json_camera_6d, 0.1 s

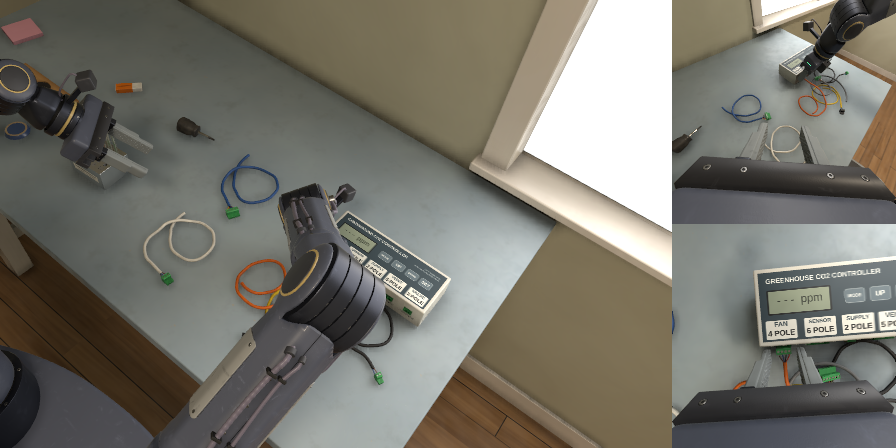R -25 62 1112, 10 38 92, 79 53 -31, 36. L -334 -112 993, 70 41 58, 3 80 -60, 46. Camera 969, 9 -60 -79
{"right": {"position": [-0.025, 0.062, 1.112], "rotation": [0.606, -0.756, 0.247, 0.789, 0.532, -0.308], "gripper": 0.036}, "left": {"position": [-0.334, -0.112, 0.993], "rotation": [0.710, -0.441, -0.549, 0.032, 0.799, -0.601], "gripper": 0.046}}

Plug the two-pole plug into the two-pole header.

{"right": {"position": [-0.025, 0.055, 1.098], "rotation": [0.606, -0.756, 0.246, 0.789, 0.532, -0.308], "gripper": 0.036}, "left": {"position": [-0.334, -0.112, 0.993], "rotation": [0.710, -0.441, -0.549, 0.032, 0.799, -0.601], "gripper": 0.046}}
